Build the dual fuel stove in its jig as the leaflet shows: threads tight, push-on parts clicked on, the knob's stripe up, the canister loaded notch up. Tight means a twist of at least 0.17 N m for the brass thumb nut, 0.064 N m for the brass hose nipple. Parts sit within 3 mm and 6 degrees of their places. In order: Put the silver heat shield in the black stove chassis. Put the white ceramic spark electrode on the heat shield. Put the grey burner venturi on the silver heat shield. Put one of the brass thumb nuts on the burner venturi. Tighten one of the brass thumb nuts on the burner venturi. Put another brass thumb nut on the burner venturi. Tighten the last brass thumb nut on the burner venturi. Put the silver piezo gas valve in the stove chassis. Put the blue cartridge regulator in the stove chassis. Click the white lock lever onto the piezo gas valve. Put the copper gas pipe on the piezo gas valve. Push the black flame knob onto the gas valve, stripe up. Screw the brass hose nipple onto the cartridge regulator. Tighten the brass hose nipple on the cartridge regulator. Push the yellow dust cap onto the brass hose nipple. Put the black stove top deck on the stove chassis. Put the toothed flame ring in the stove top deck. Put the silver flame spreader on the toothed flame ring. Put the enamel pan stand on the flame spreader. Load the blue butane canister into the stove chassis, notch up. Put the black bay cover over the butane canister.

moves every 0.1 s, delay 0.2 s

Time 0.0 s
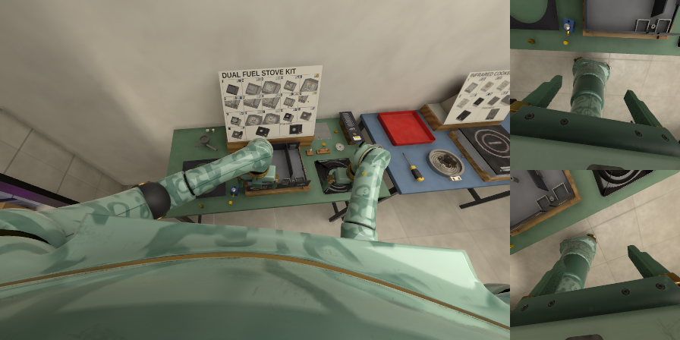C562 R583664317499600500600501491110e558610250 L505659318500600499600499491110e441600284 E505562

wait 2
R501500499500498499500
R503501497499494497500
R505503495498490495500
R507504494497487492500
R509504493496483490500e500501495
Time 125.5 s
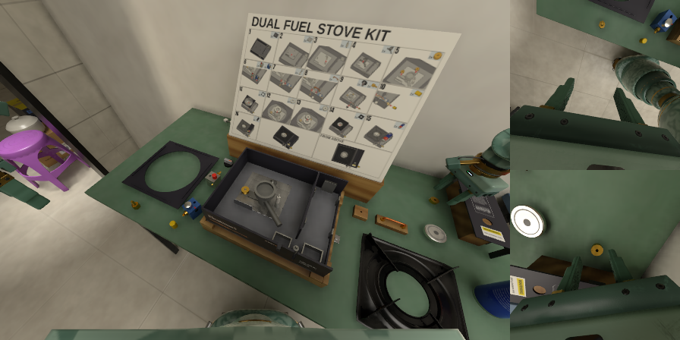C550 R653625329499600500491500600047e632557260 L394575295501600499594499466070e363534231 E500550

hold
R500504501
R500508501
R499513502
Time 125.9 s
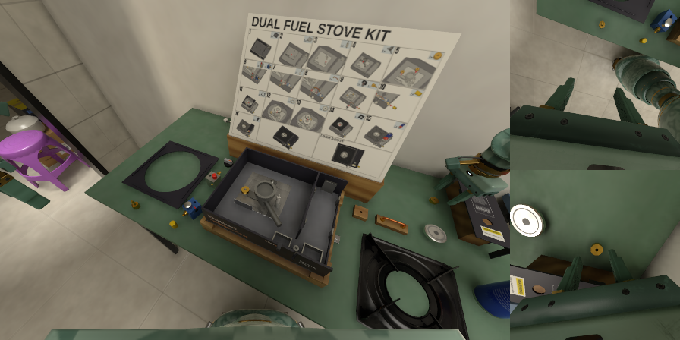C550 R653625329500600500491500600047e632557261 L394575295501600499594499466070e363534231 E500550

R500517502
R500518501
R500516501
R500511500
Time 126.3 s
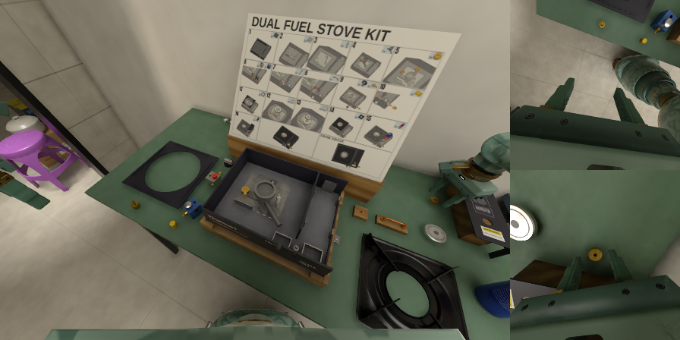C550 R653632329500600499491501600047e630560263 L394575295501600499594499466070e363534231 E500550

R499507500
hold
hold
hold
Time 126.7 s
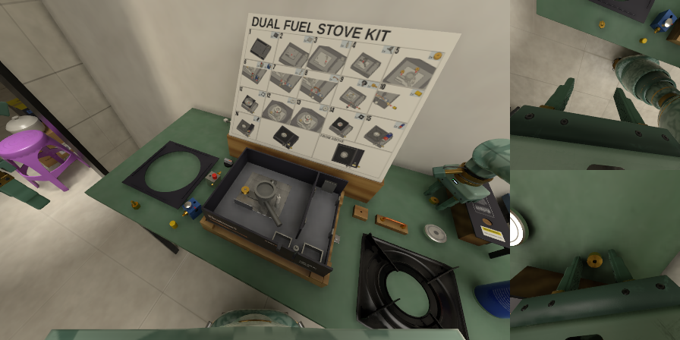C550 R653636330500600500491500600047e628562264 L394575295501600499594499466070e363534231 E500550

R501499500500500500460
R501499500500500500460
R500500500500500500460
R499500500500500500477
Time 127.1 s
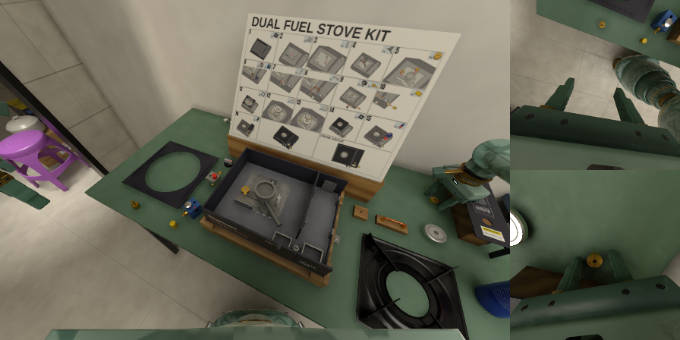C550 R653636330500600499491500600032e628562264 L394575295501600499594499466070e363534231 E500550

hold
hold
hold
R500499499
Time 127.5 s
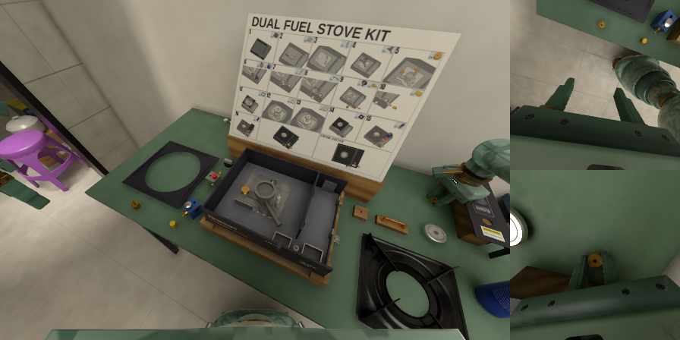C550 R653636330500600499491501600023e628562264 L394575295501600499594499466070e363534231 E500550

R500496499
R500492500
R500488500
R500484499
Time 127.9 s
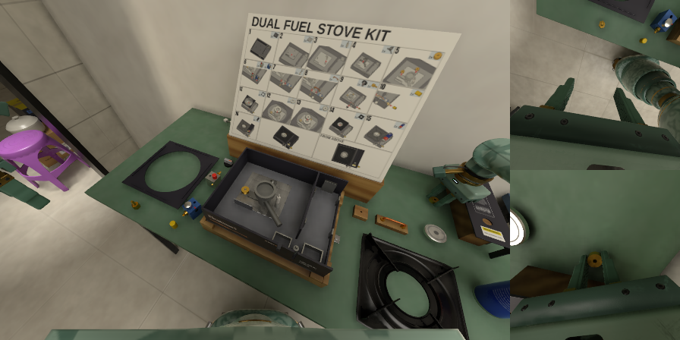C550 R653635330500600499491501600023e628562264 L394575295501600499594499466070e363534231 E500550

R500482499
R500485500
R500490500
hold
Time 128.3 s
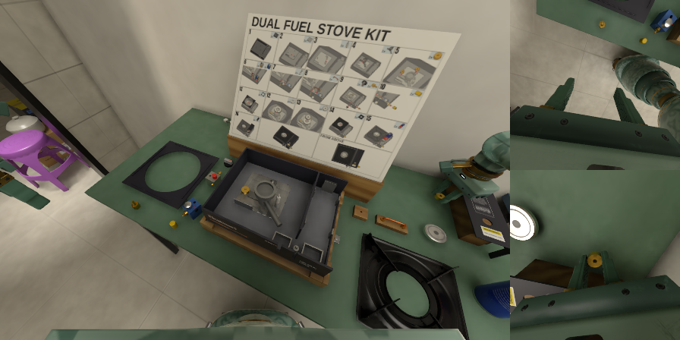C550 R653629330500600500491500600023e630559262 L394575295501600499594499466070e363534231 E500550

hold
hold
R494494497500497500500
R486486494500492500500
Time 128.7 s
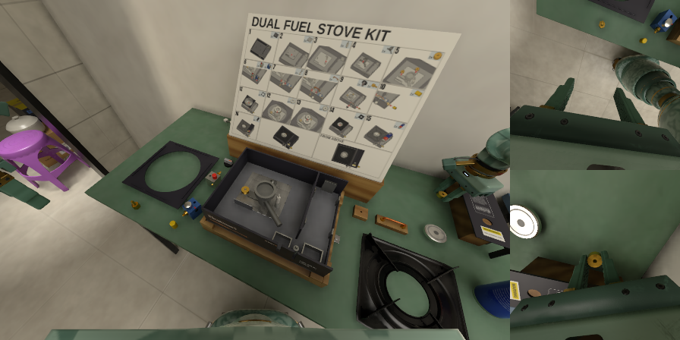C550 R653627330500600499491501600023e631559262 L394575295501600499594499466070e363534231 E500550

R476475490500486500500
R467466487500481500500
R460459484500477501500
R457457483499475501500
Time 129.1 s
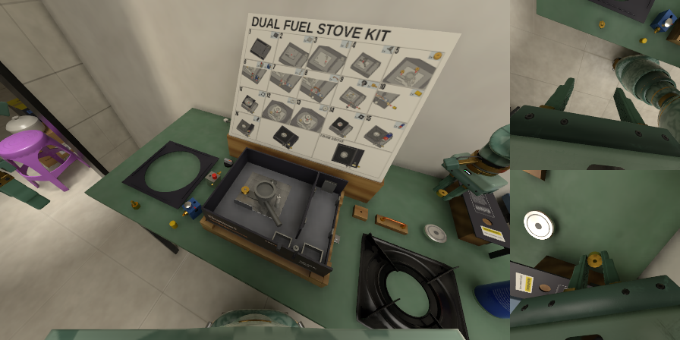C550 R646620327501600500477500597023e633555257 L394575295500600499594499466070e363534231 E500550

R455456484499474501500
R454456486499474501500
R453459488499473501500
R451463490499473501500
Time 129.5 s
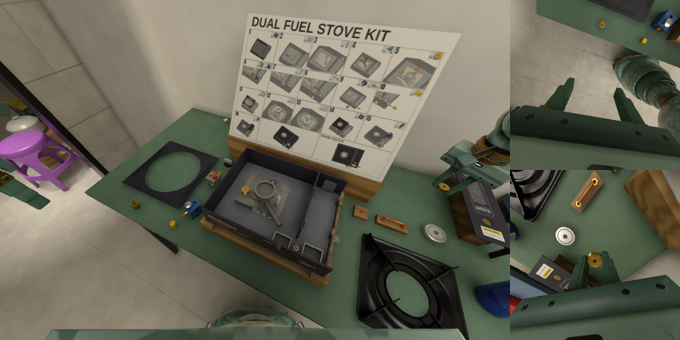C550 R628602320500600501444500583023e638547249 L394575296500600499594499466070e363534231 E500550

R446471492499472500500
R442480495499473500500
R439488498499473501500
R436494501500473501500e485508537
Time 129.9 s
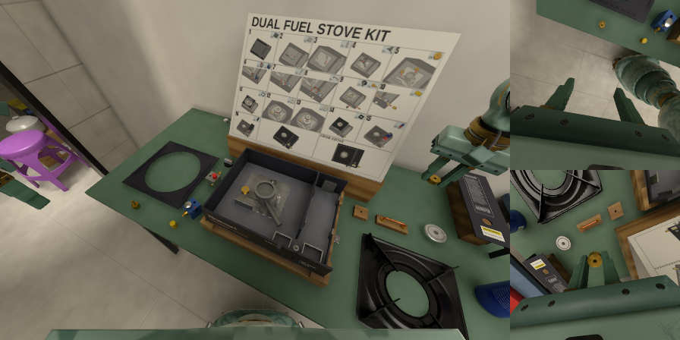C550 R607588317500600500417500556023e638545251 L394575296500600499594499466070e363534231 E500550

R435498504500473500500
R435499506500473500500
R437502509500473501500
R438506511500473501500
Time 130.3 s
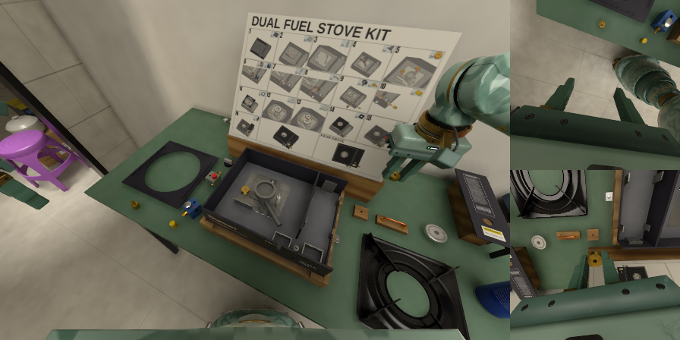C550 R580586317501600500402501520023e631548265 L394575295500600499594499466070e363534231 E500550

R440512514500474501500
R443518516500474500500
R446525517500475501500e452532528
R448530518501475501500e452533521
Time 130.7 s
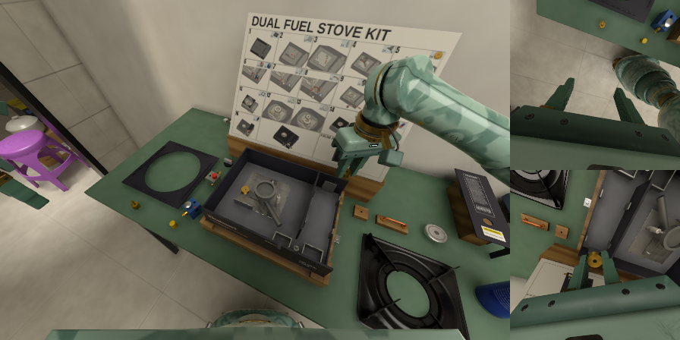C550 R554589322500600499402500481023e616553284 L394575295500600499594499466070e363534231 E500550

R449534520501475501500e451531517
R452534521501476500500e449531512
R454533520501477500500
R459530518501479501500
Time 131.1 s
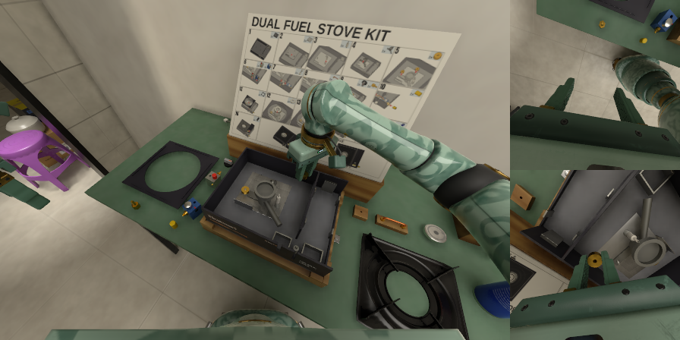C550 R532602330500600498415499447023e596565295 L394575295500600499594499466070e363534231 E500550

R468523514501483501500
R480515510501489501500
R490508505
R498504502501499500500
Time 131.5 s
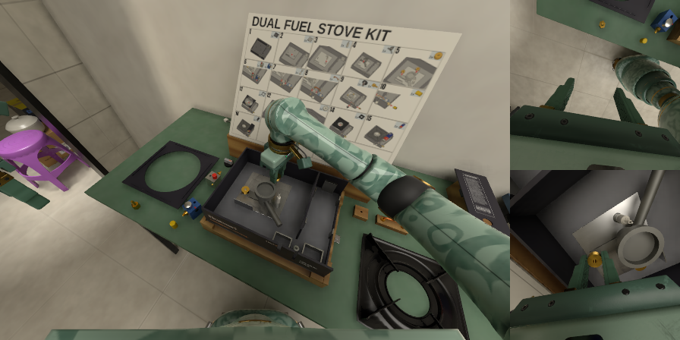C550 R517613337500600498434499425023e575576297 L394575295500600499594499466070e363534231 E500550

hold
R501500500
hold
R501501500
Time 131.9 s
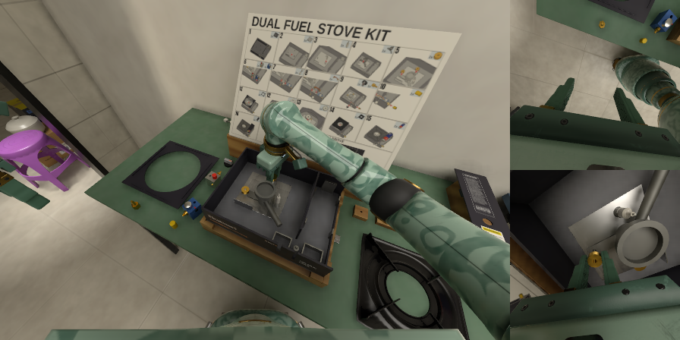C550 R515615338500600499435499424023e572578296 L394575295501600499594499466070e363534231 E500550

R502503500
R502504500
R501504500501500500500
R501505500
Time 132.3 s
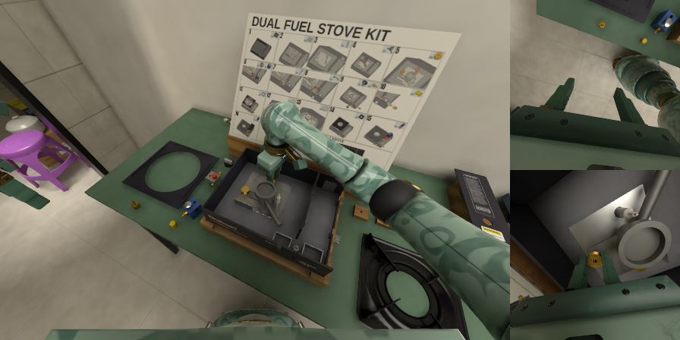C550 R515616338500600499435499424023e572578296 L394575295501600499594499466070e363534231 E500550

R500507499
R500508499
R501507500
R501505500
